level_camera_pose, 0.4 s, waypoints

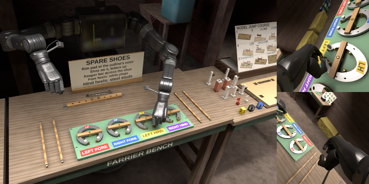R -311 619 817, 1 100 0, 70 0 -72, 10, tips 17 29 106, 17 65 108, 7 43 74, -10 40 66, -22 39 59. L 159 885 926, 1 100 -1, 26 1 97, 3, tips 18 -34 106, 18 -58 108, 6 -45 63, -10 -42 56, -22 -42 51. Base. Camera 920, 4 59 81, 100 -7 0
R422655454501600500570500428010t500500500i500500500m500500500r500500500l500500500 L540721481501600499526501597003t500500500i500500500m500500500r500500500l500500500 B500500500

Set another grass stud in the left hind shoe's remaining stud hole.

R422655454500600500570500429010m500500499 L540721481500600500553500585000t500493497i501507496m500501500l501501501
